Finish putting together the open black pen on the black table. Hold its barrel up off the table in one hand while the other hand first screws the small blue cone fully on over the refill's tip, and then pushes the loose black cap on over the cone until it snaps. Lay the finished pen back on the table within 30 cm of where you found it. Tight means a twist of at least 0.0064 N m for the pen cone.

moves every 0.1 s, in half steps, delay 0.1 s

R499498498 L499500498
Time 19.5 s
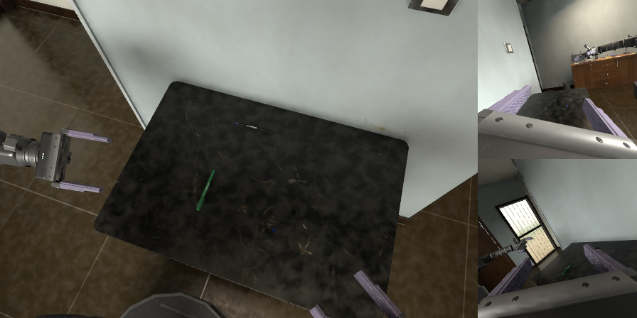C564 R545669264443507582580526554110e525661148 L417676333599507485483542411110e309661269

hold
R503496498500502496500
R508494497499504491500
R514488496498506485500
R519482497496510479500
R524478497496512474500
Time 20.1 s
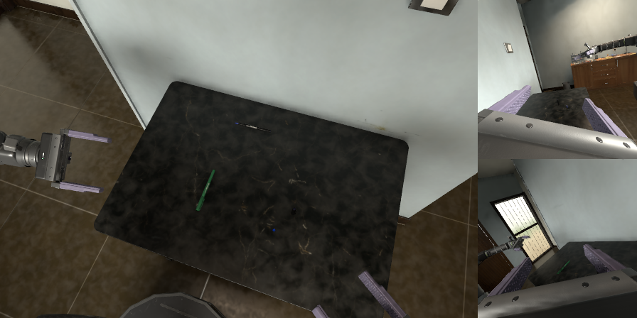C564 R547667264447513584584519551110e523656147 L417676332599507485483542411110e309661269

R528474496494512468500e477448498
R531470497492514462500e472438501
R533466500490514459500e467432504
R534462502487514454500e464428511
R533458507487512449500e460424519
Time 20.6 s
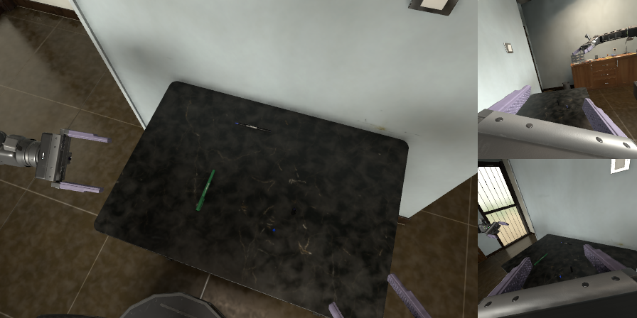C564 R556659263466535587592492539110e515639148 L417676332599507485483542411110e309661269

R531458516484510446500e458422527
R529458524482508442500e457420537
R527462535480504442500e457420549
R521468548477500441500e460424561
R516474563477496441500e462428571
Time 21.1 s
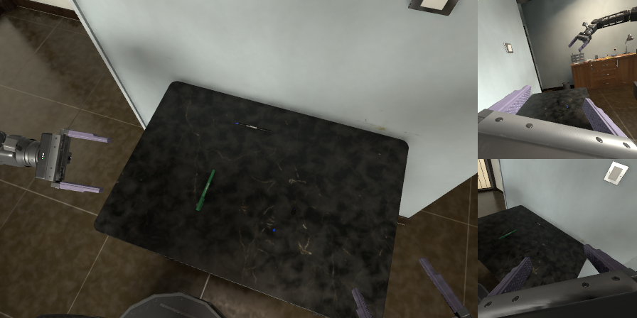C564 R565648270499560580578451538110e504617160 L417676332599507485483542411110e309661269

R507484581478492447500e468436584 L500498500
R495496600480488454500e476446593
R482508621485486462500e485456600
R468520639492484472500e494468606
R452536652498482482500e502482610
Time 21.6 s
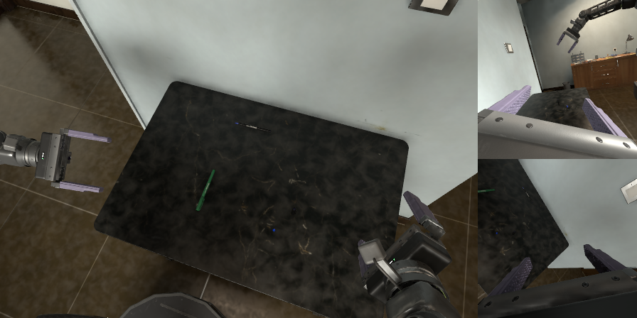C564 R563647298520570569546431556110e498603188 L417676333599507485483542411110e309661269

R437552659505482492500
R426568659508484502500
R415578654512488511500e524522605
R412590641515492519500e534534597
R416598625516496525500e539546591
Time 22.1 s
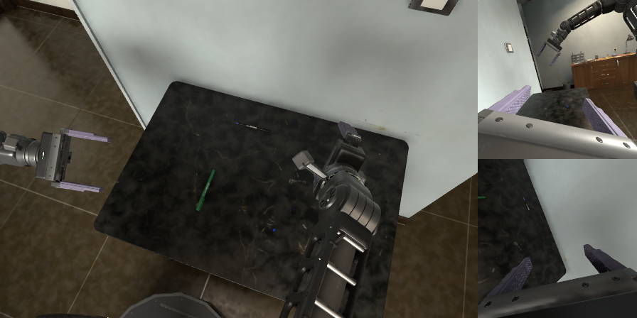C564 R544666342509567574537429559110e504607219 L417676333599507485483542411110e309661269

R416598610515500531500e542556585
R423598594514504534500e543564575
R430592580514508536500e545570566
R443586567513514539500e547576555
R454580555511518540500e548580545
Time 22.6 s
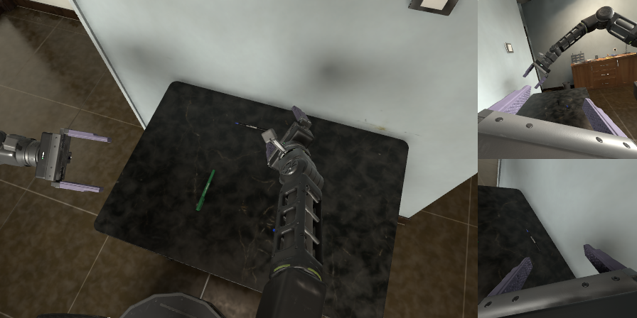C564 R522695370492557581560437550110e516625239 L417676333599507485483542411110e309661269

R464574544509520540500e544582536
R478564536507524541500
R487558527506524539500
R494552520504524536500
R501548513503524534500
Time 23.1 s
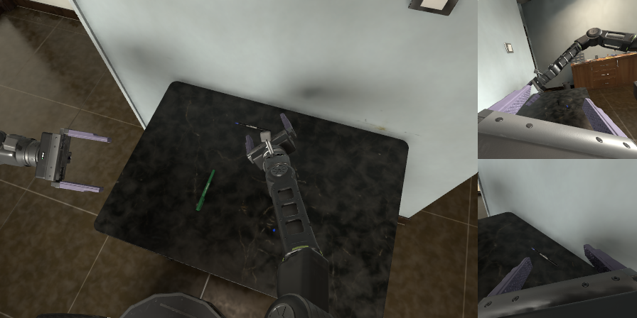C564 R515715382490549587588463531110e526646246 L417676333599507485483542411110e309661269

R505546508502524532500
R510540505499522529500
R510534501497520525500e514552500
R511530498498518523500e514548496
R511526498499514517500e510540496
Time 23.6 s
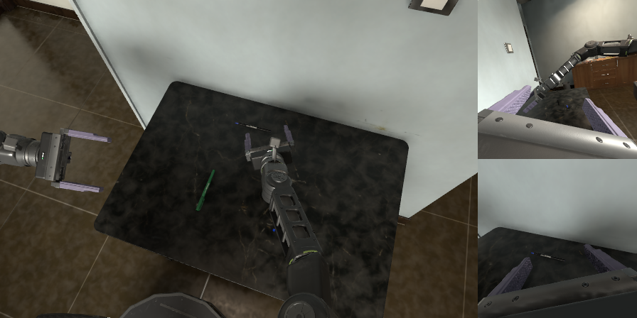C564 R517727384495548588599490511110e531662246 L417676333599507485483542411110e309661269

R508518497499512513500e506532498
R507512496499508510500e504522500
R502506496500504507500
R503502498
hold
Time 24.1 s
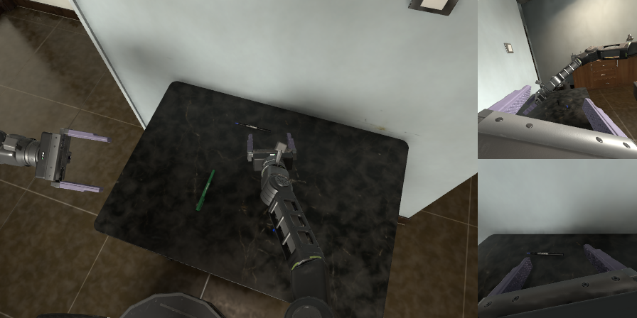C564 R519731383498549587600500502110e532667246 L417676333599507485483542411110e309661269

hold
hold
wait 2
R500496496
hold
hold
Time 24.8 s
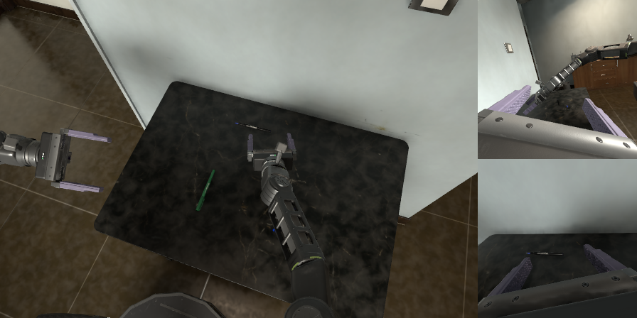C564 R519731383498549587600500502110e532667246 L417676333599507485483542411110e309661269

hold
R497512514502498499486
R492526531502496499472
R485544547500492500500
R484554557500490500470
R487554561500492500500
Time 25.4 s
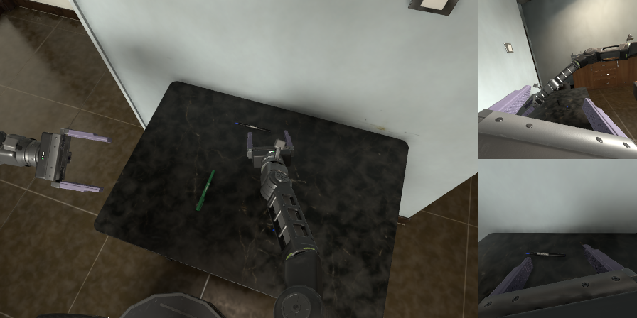C564 R517739392494549587600500507097e522671257 L417676333599507485483542411110e309661269

R491546556500494500500
R492528543
R494518528501500497500
R497514514
R498510504
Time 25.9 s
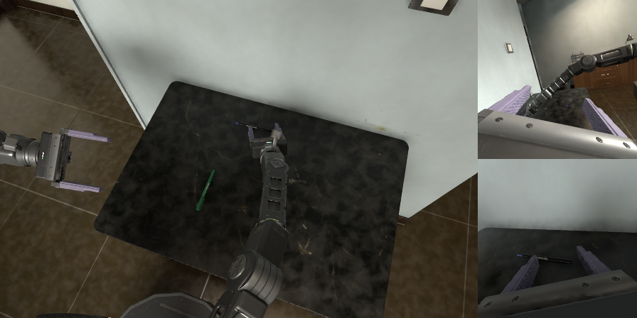C564 R514749404490549587599500511080e503681270 L417676333599507485483542411110e309661269

R502506499
R502508499
hold
hold
R501506497 L502504506498496501495
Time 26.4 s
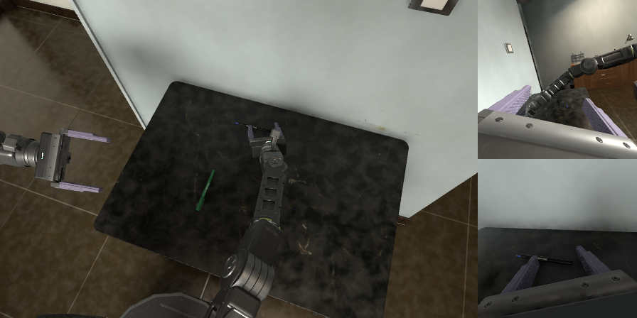C564 R514750404490548587599500511080e502682270 L417676333599507485483542411110e309661269

R499502498 L504510517495488503490
R497500495500500500500 L507518526490482504500
R493498493 L507526533487476506488
R488498489 L508528538487472509500
R486498485 L507528541487472509495
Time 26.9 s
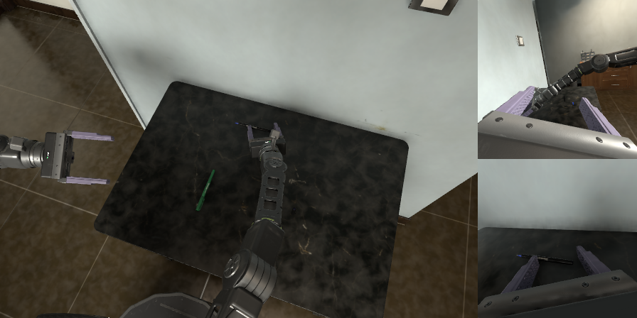C564 R513750404490548587599500511080e505680269 L418681340599511500496534406095e308659267

R486498483497502499500 L507530541485472507500
R488498481 L507530541485470507495
R485498481494500499500 L505528542487470509500
R485498481494500499500 L504530540487472509494
R479498478494500499500 L504530540487472506500
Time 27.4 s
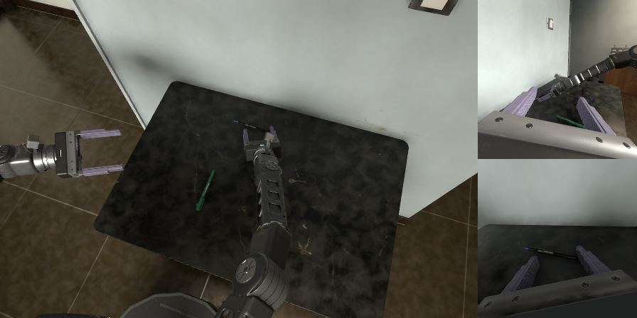C564 R509750400491551585599499511080e510675266 L420690352595519525520522405081e309655267

R480498477493502500500 L506530539487472506496
R478498476491506501500 L504530540487470509500
R474498478490510499500 L503530538487470509494
R474498481490512499500 L503530538485472507500
R469500482491512501500 L503530538485472507495
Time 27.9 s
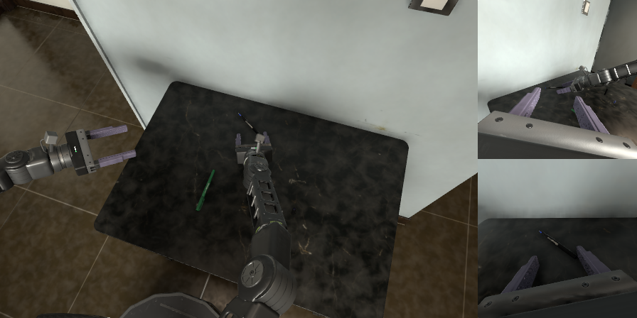C564 R503750395496558582600499505080e512668265 L421699364584530546545511411069e313652271

R470500483491514501500 L503530538487472509500
R470498486490516499500 L503530538487472509495
R469498489490516499500 L503530538487470509500
R470500491491516501500 L502530537485470507495
R470500493491516501500 L502530537485472507500
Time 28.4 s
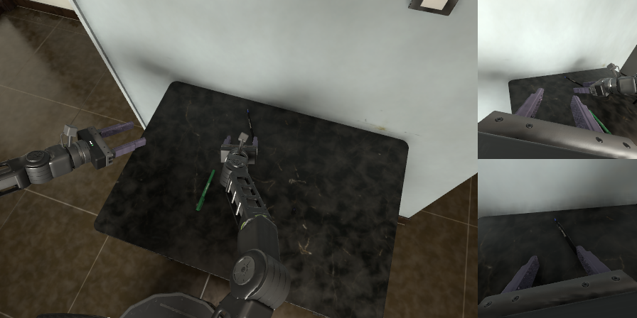C564 R494750391508565576600500490080e507664268 L422708376566542562567503426055e321646280

R468500494491518501500 L502530537487472509495e557466537
R469498496491518501500 L501530535487472509500e561466537
R468498499492518503500 L501530535485472507495e563472536
R469498500494518502500 L501530535485472507500e566478536
R471500502496518500500 L501530535487470509496e566486536
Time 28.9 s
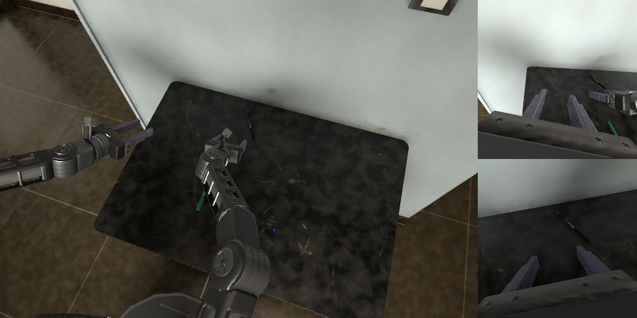C564 R485750391519571568596500474080e496665273 L422717387546555570584499446044e337639290

R471498507498518501500 L500528533485470510500e565494535
R473498506500518500500 L500528531487474509500e560502531
R479498504500514500500 L502520522490480506500e547508525
R486498504500508500500 L501512513493486504500e530508517
R494496502502504499500 L500506504
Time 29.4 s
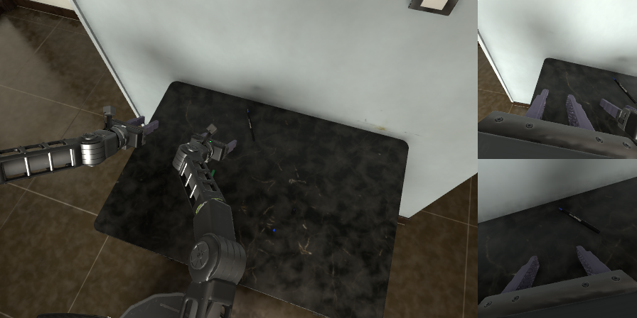C564 R478750393528572563591500460080e486669276 L422725395525566571594500467040e350640297

hold
hold
L501498497500500500500
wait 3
L502496496
R502498499
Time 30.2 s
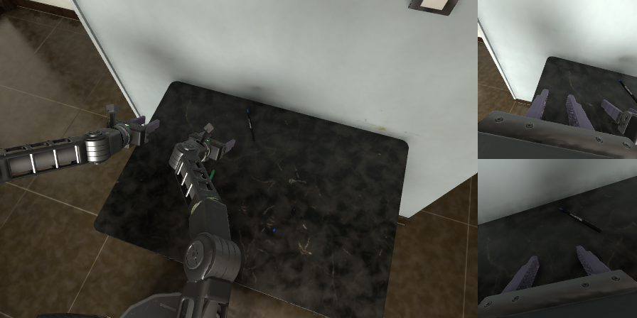C564 R478750393529572563591499459080e485669276 L422725396524567571595500469040e351640297

L502496496
hold
hold
R509492499500496500490
R520484502503490501479
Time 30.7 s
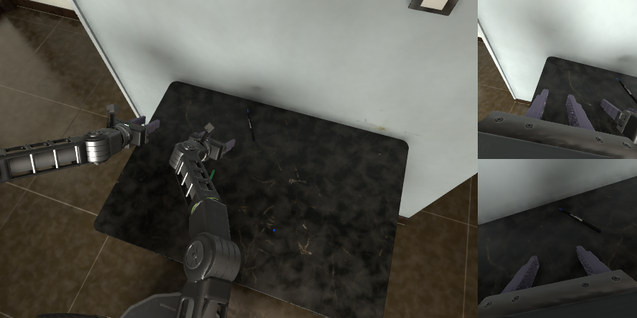C564 R478750394528572564592499460080e486669276 L422725396524567571595500468040e351640297

R534476505506482501500
R543470508507476500475
R550472511509472499500
R551480510509470499483
R553486509507470500500
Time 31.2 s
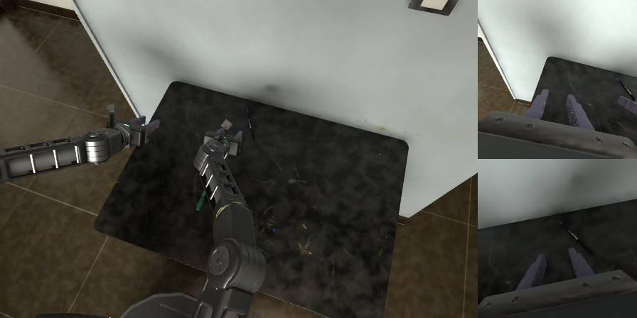C564 R490744396513567573598501482041e500664271 L422725395524566571595500468040e351640297

R550490508507468500493
R549490509509470499500
R545492507509474499500
R534494505506480498500
R523494502504486500500
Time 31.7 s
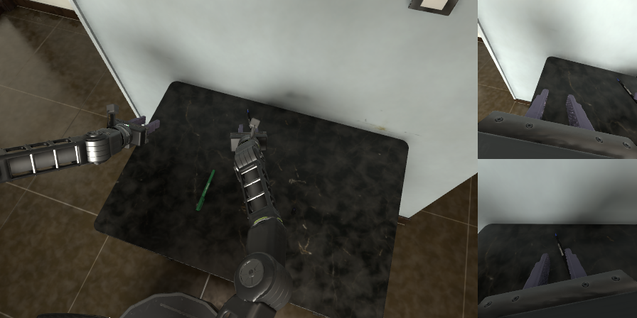C564 R503742399495562578600501506034e512672265 L422725395524567571595500468040e351640297

R509496499
R502498496502496499500
hold
R499498498
hold
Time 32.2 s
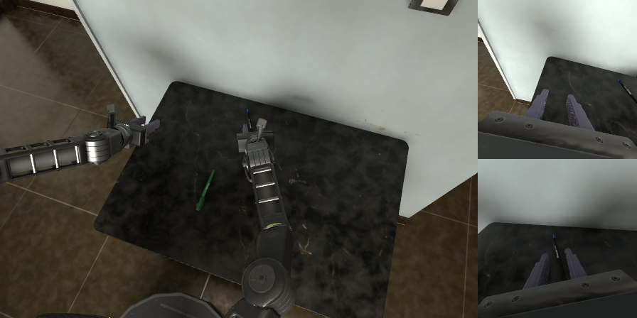C564 R504741399491561579599500510034e513676264 L422725395524567571595500468040e351640297

hold
hold
hold
R498498497
R497498495
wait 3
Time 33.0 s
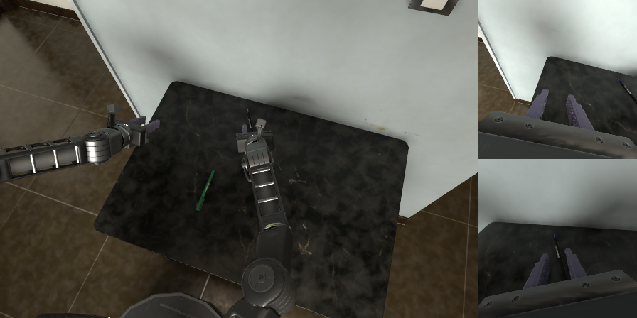C564 R504742399492561579599500510034e513675264 L422725395524567571595500468040e351640297

R499504506
R498512515
R497522525
R496526531502502499500
R496524527
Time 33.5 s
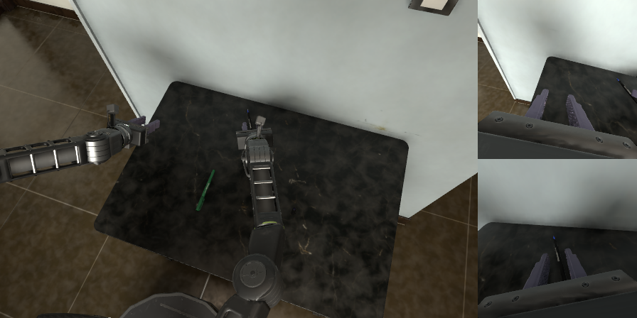C564 R503746405492561579599500510034e504684269 L422725395523567571595500469040e351640297

R498520515
R500516504
R500510500
hold
hold
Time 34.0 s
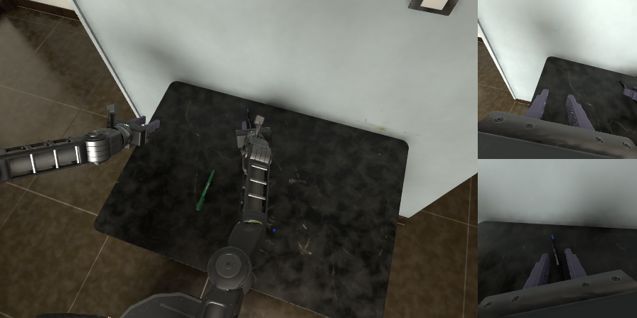C564 R503750408492561579600500510034e492690273 L422725395524566571595500468040e351640297

hold
R500498496500500500466
hold
hold
hold
hold
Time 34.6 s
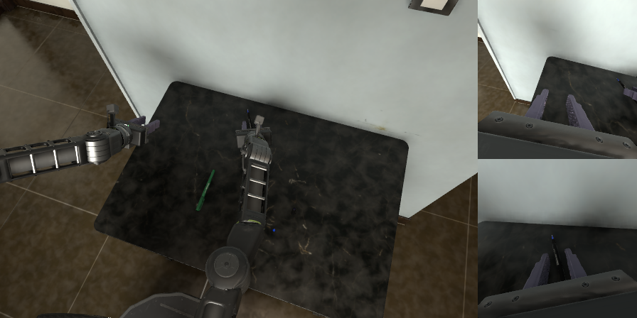C564 R503750408492561579600500510028e492690273 L422725395524567571595500468040e351640297

hold
hold
hold
R500490496 L506498491
R498480494 L519500481498504501500
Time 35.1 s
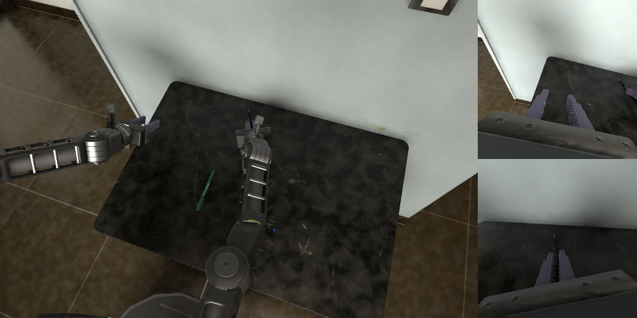C564 R503750408492561579600500510009e493690273 L422725395523567571595500469040e351640297

R500466488 L537502465498508501497
R503450482 L557504447498512501500
R504442473502498499500 L571506436497516502500
R506442468503496498500 L576508430496518505500
R511452457505490497500 L579510426496518505497
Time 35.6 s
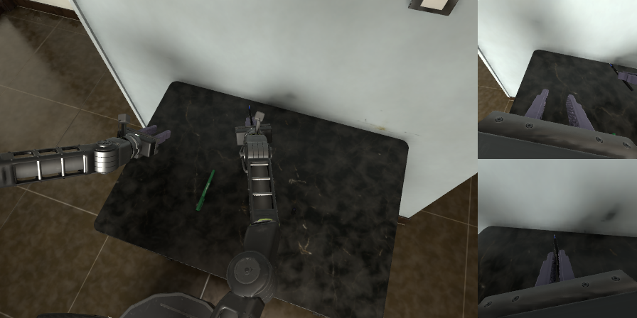C564 R504739404493560580599499510009e511676266 L436727383530569566591501458037e355638298

R517464444510482494500 L579510426495516503500
R522472434515478490500 L577510427497518502500
R521476429518474491500 L577510427497518502500e529510512
R521478429518474491500 L577510427495518503500e535512513
R524478430517474489500 L579508426495518503500
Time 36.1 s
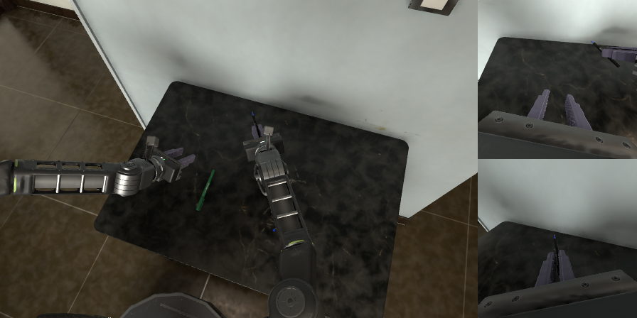C564 R510731388482551584596489527009e531672247 L458730363538572558583502444035e364639300

R521476429517474489500 L578508424497518502496
R523476428520474490500 L577508427497518502500
R524476430520474490500 L575508428495518503495
R527476431519474488500 L575510428495518503500
R526476429519474488500 L575510428497516502495
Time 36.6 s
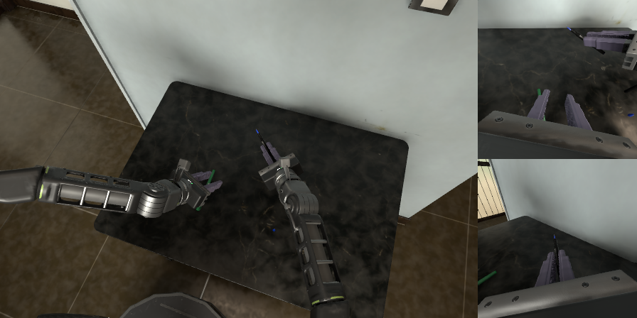C564 R517726368467541585585473545009e542691224 L480733343545576548572502430030e377641302

R526476429520474490500 L574508427497516502500e555520505
R526478429520474490500 L576508426497518502500e556522502
R525478427519474488500 L575508428497518502500e558520498
R525478427519474488500 L574508429495518503497
R525478427518474491500 L574510429497518502500
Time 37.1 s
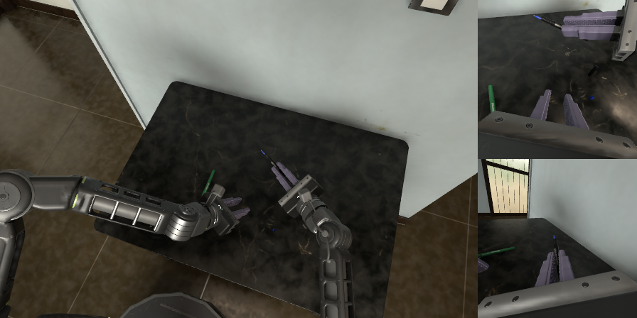C564 R524720348452531582568455558009e541704208 L502736323549578538559501419026e394646302

R526480429518474491500 L566514439497516502500
R525480432517476489500 L551522458498510501500
R520482442515480490500 L535524477497506499500
R512486459511484495500 L517522494
R507490477506490498500 L504514500
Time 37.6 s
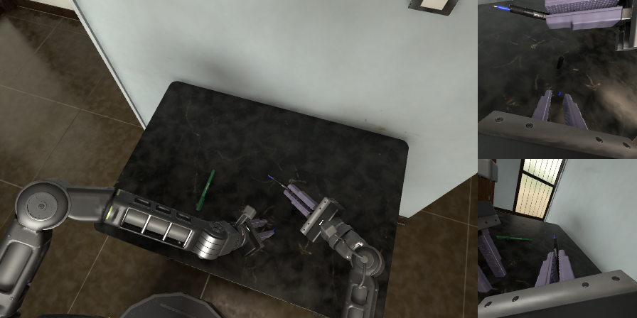C564 R531716331438526574551441563009e540708203 L517742311551581530550500413026e406652300

R501494490
hold
hold
L498498501
hold
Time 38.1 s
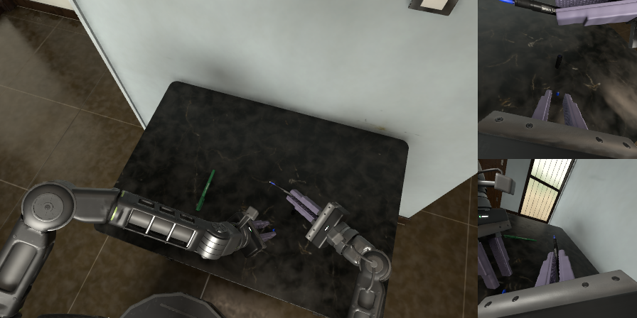C564 R531715329436524573549440563009e539708203 L518743311552580530550500413026e406653300

hold
R498498501
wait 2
R497498499
hold
L499498498
L503504501
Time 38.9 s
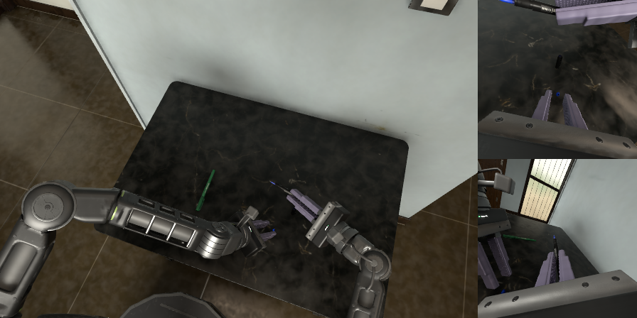C564 R531715329436524573549440563009e539708203 L518743311552580530550500413026e406653300

L508512502502502499500
L515518505
L518522505
L513520506
L507514503
